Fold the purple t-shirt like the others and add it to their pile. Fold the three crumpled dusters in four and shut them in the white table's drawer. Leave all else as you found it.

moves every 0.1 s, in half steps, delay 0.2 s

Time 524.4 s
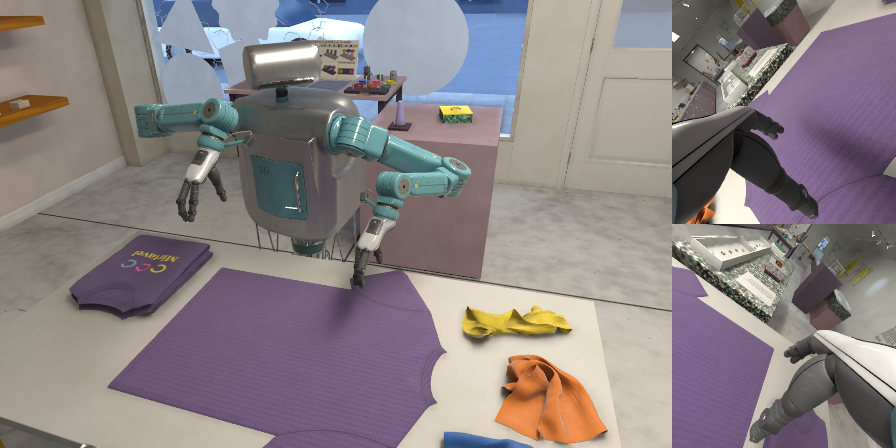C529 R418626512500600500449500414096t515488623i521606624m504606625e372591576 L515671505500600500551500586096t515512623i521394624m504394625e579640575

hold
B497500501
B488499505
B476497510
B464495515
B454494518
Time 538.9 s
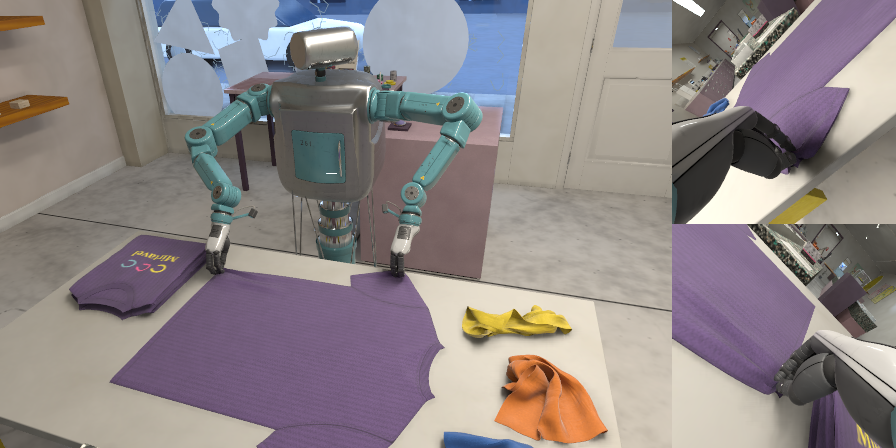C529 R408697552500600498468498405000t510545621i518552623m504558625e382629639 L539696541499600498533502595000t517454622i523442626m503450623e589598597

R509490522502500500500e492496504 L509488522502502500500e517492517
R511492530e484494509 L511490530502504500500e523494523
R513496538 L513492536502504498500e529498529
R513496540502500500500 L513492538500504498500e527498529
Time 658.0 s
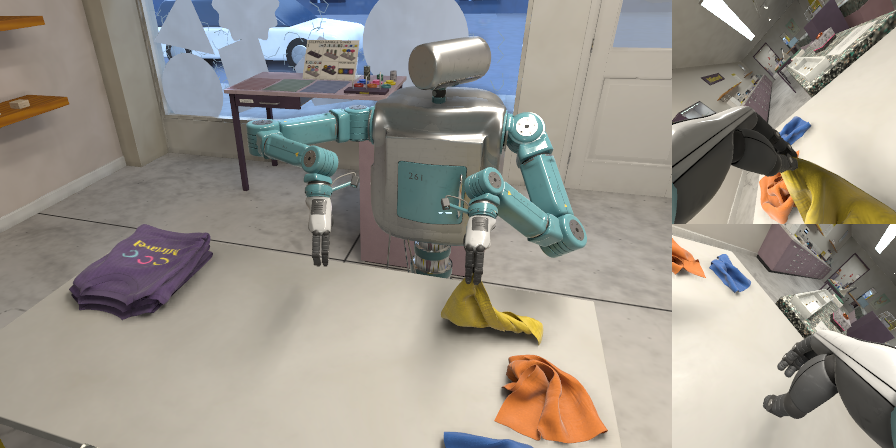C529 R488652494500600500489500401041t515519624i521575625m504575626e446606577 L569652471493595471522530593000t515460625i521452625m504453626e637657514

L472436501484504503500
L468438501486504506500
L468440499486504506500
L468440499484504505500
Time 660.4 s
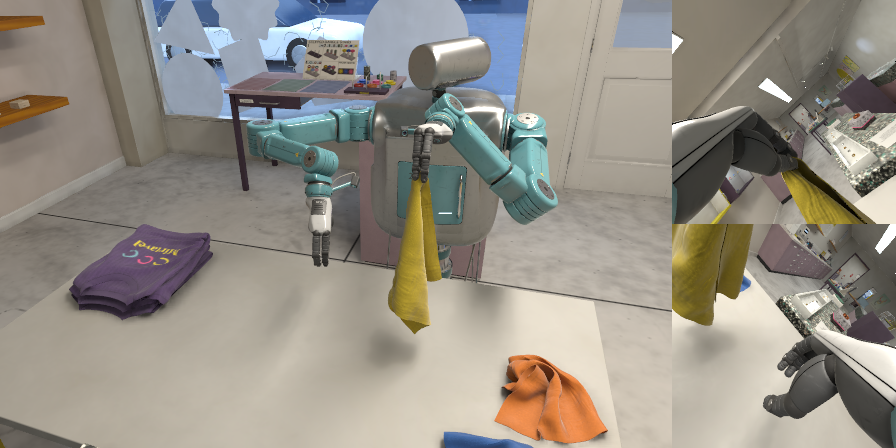C529 R488652494500600500489500401041t515519624i521575625m504575626e446606577 L538592469476571433523571567000t515460625i521452625m504453626e608623500

hold
hold
hold
hold
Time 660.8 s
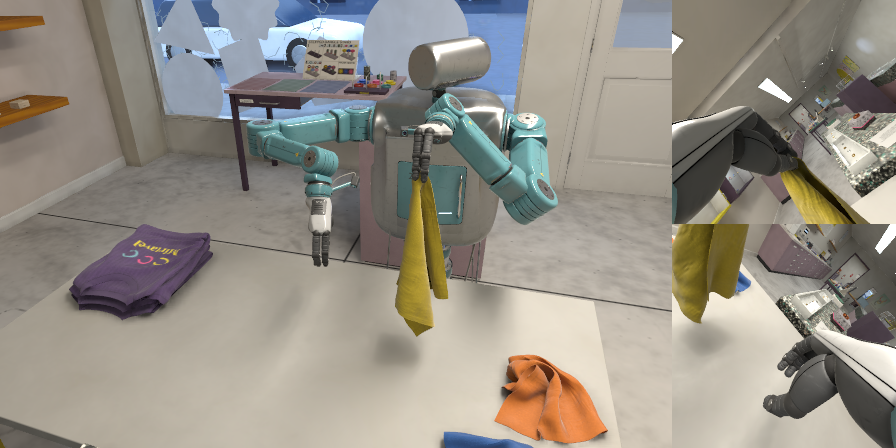C529 R488652494500600500489500401041t515519624i521575625m504575626e446606577 L538592469476571433523571567000t515460625i521452625m504453626e608623500

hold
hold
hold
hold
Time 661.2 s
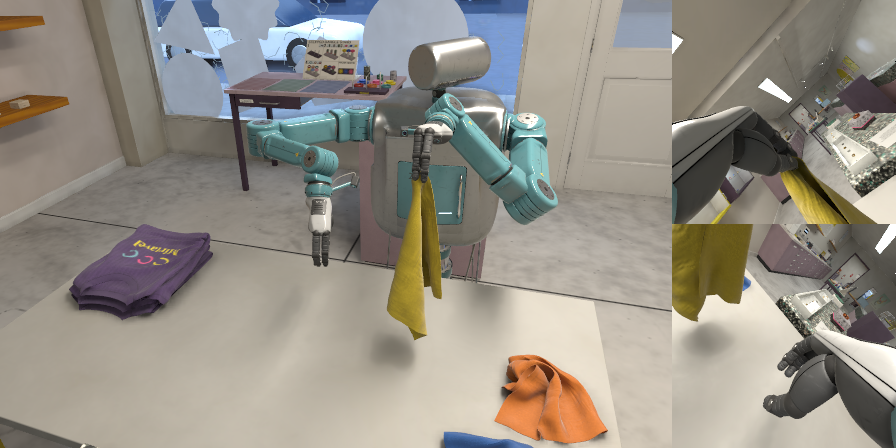C529 R488652494500600500489500401041t515519624i521575625m504575626e446606577 L538592469476571433523571567000t515460625i521452625m504453626e608623500

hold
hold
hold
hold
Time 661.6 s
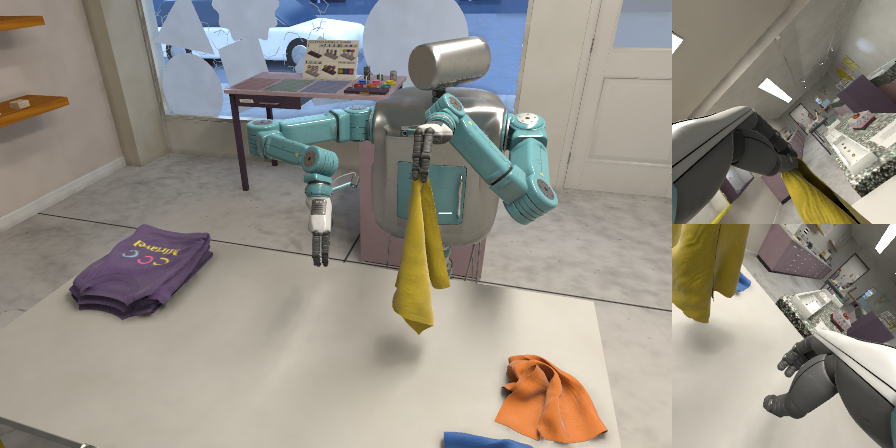C529 R488652494500600500489500401041t515519624i521575625m504575626e446606577 L538592469476571433523571567000t515460625i521452625m504453626e608623500

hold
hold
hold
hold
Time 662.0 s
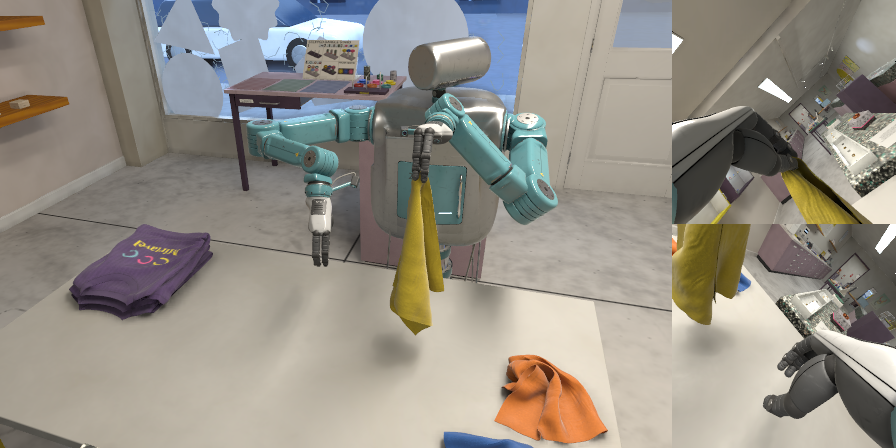C529 R488652494500600500489500401041t515519624i521575625m504575626e446606577 L538592469476571433523571567000t515460625i521452625m504453626e608623500

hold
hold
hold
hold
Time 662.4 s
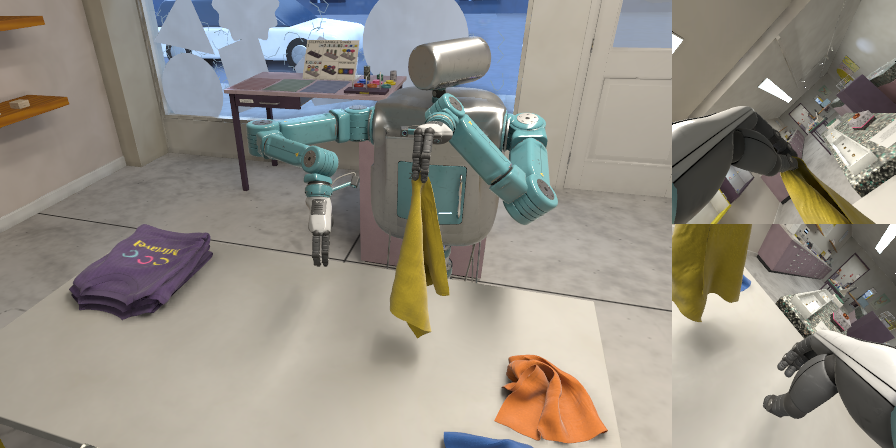C529 R488652494500600500489500401041t515519624i521575625m504575626e446606577 L538592469476571433523571567000t515460625i521452625m504453626e608623500

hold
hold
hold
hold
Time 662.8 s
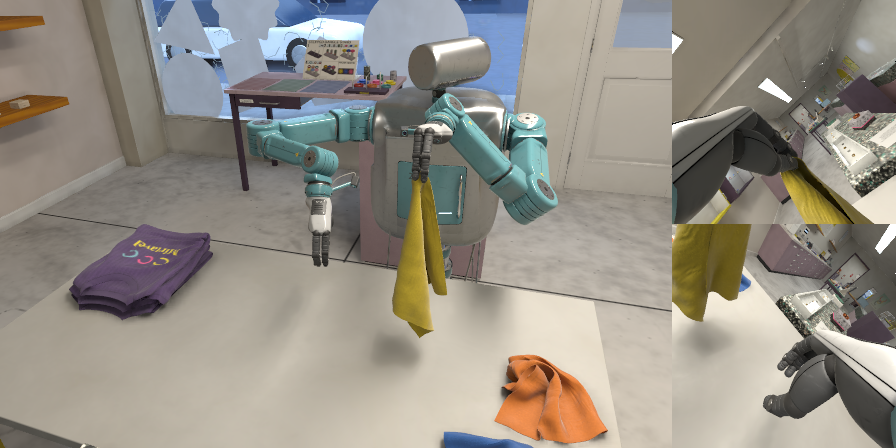C529 R488652494500600500489500401041t515519624i521575625m504575626e446606577 L538592469476571433523571567000t515460625i521452625m504453626e608623500

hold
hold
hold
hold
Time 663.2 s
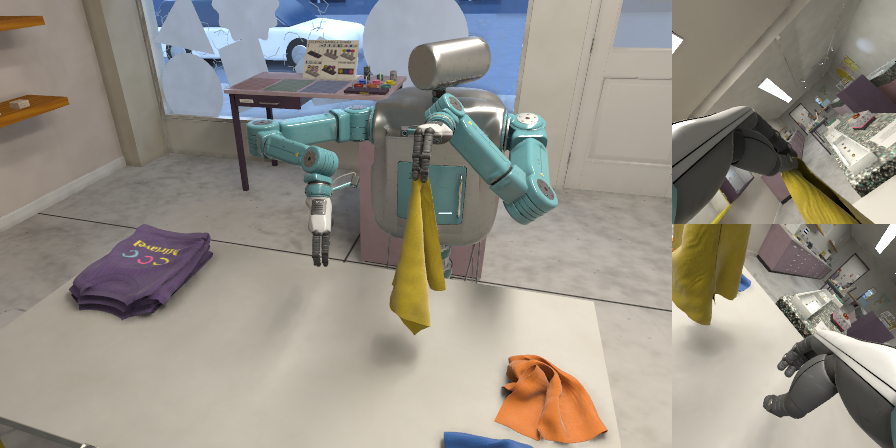C529 R488652494500600500489500401041t515519624i521575625m504575626e446606577 L538592469476571433523571567000t515460625i521452625m504453626e608623500

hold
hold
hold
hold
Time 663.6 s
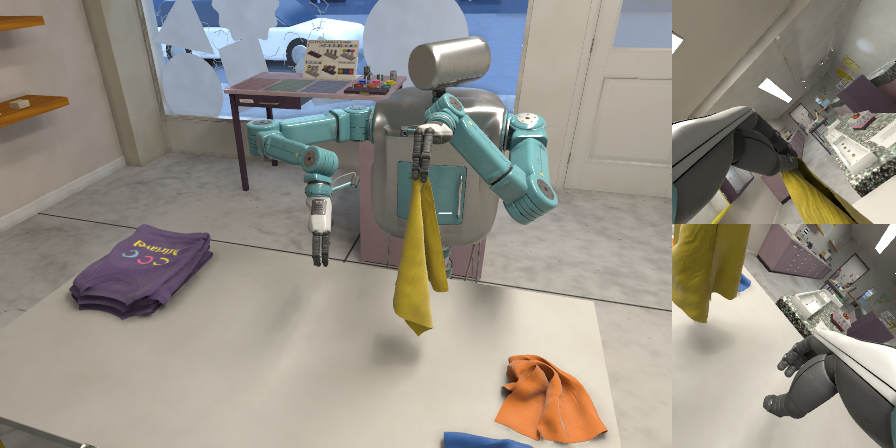C529 R488652494500600500489500401041t515519624i521575625m504575626e446606577 L538592469476571433523571567000t515460625i521452625m504453626e608623500

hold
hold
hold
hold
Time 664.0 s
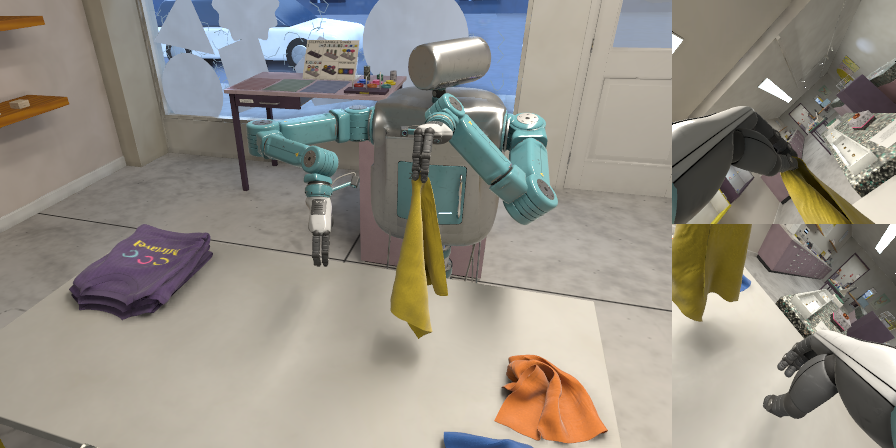C529 R488652494500600500489500401041t515519624i521575625m504575626e446606577 L538592469476571433523571567000t515460625i521452625m504453626e608623500

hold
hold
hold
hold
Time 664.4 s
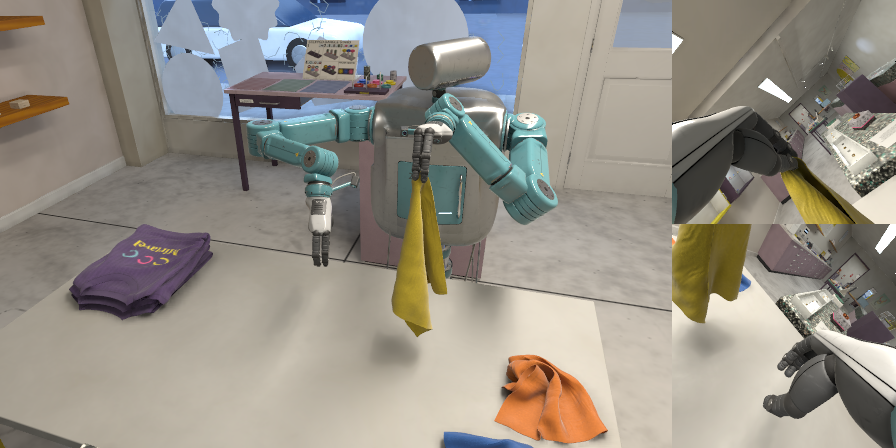C529 R488652494500600500489500401041t515519624i521575625m504575626e446606577 L538592469476571433523571567000t515460625i521452625m504453626e608623500

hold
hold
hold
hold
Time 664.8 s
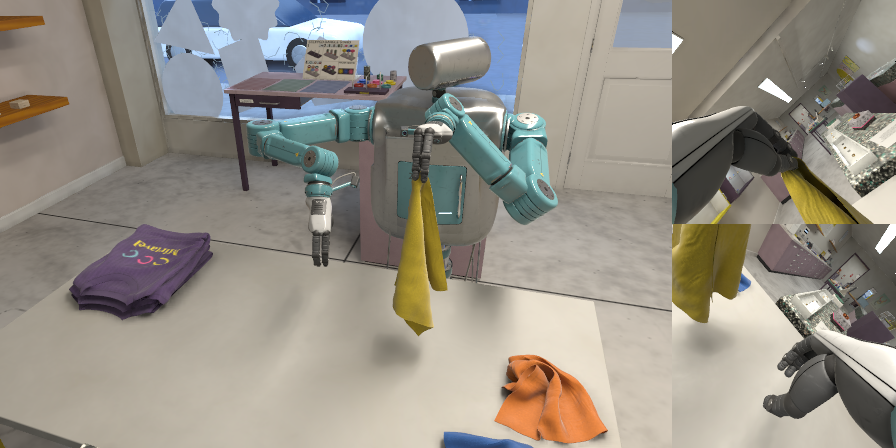C529 R488652494500600500489500401041t515519624i521575625m504575626e446606577 L538592469476571433523571567000t515460625i521452625m504453626e608623500

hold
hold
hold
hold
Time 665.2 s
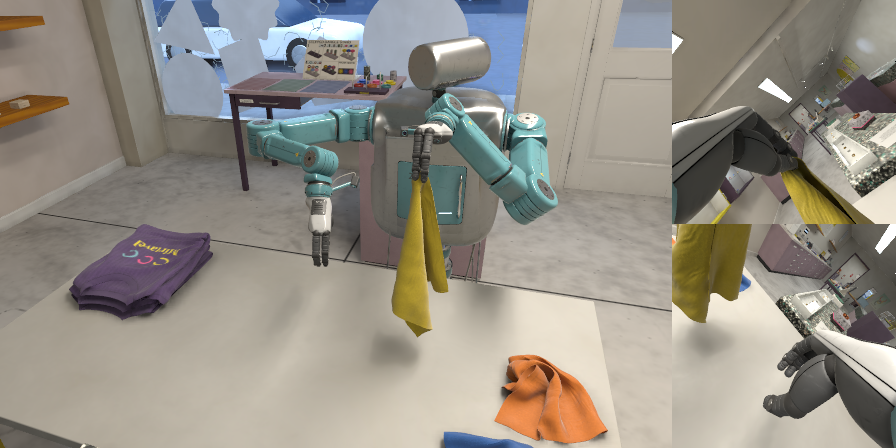C529 R488652494500600500489500401041t515519624i521575625m504575626e446606577 L538592469476571433523571567000t515460625i521452625m504453626e608623500

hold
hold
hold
L500498500508504506500e510492496
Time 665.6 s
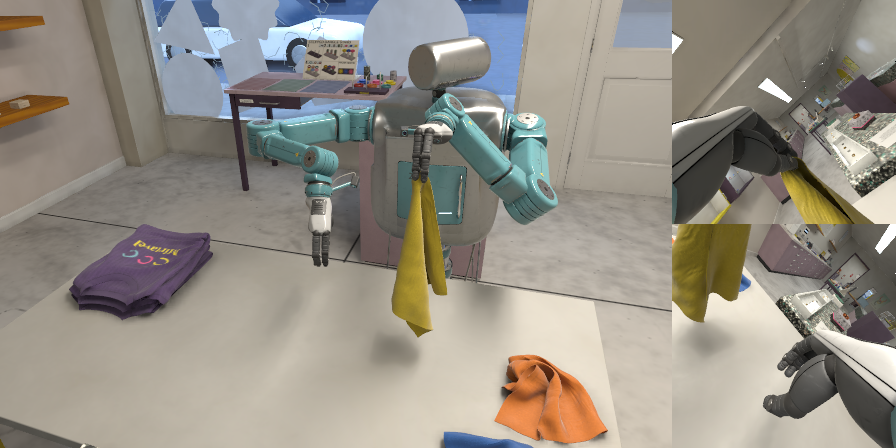C529 R488652494500600500489500401041t515519624i521575625m504575626e446606577 L538592469476571433523571567000t515460625i521452625m504453626e608623500

L500498502514508512500e518486493
L500498504517508517500e520486493
L498500504517508519500e520488493
L498498504517508519500e524490493
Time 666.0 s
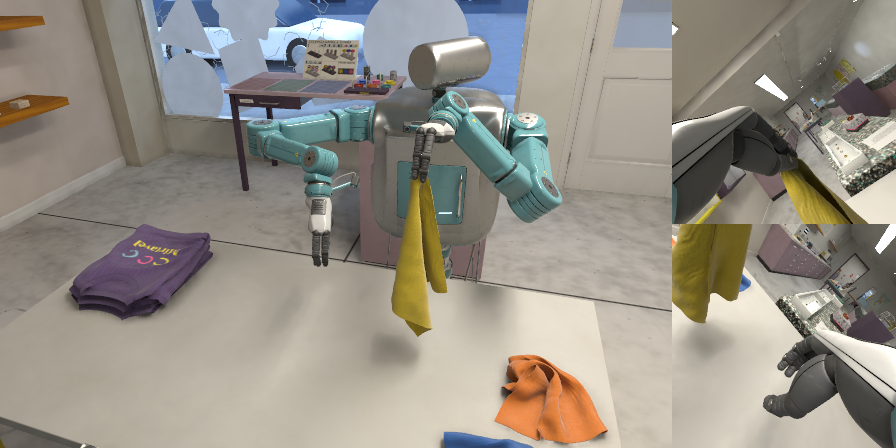C529 R488652494500600500489500401041t515519624i521575625m504575626e446606577 L538592470470573439521568571000t515460625i521452625m504453626e610622500

L498498502517510517500e520492495
L498498502517510517500
L498500504517508517500
L498502504517508517500
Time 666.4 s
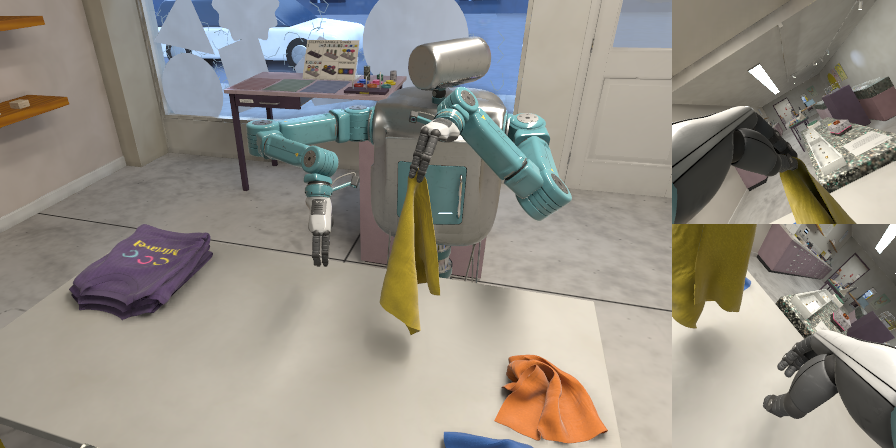C529 R488652494500600500489500401041t515519624i521575625m504575626e446606577 L537592471457576451518560578000t515460625i521452625m504453626e614620498

L498500504517508517500
L498500504517508517500
L498502504517508517500
L498502502517508519500
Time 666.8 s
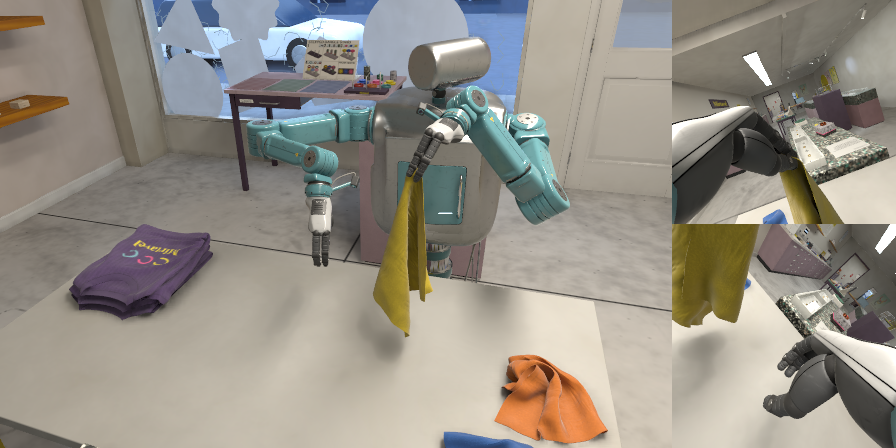C529 R488652494500600500489500401041t515519624i521575625m504575626e446606577 L536592472445575464516552584000t515460625i521452625m504453626e614623499

L498500502517508519500e508514502
L498500504517508517500e516506499
L498500504515508517500e522504499
L498502502517508517500
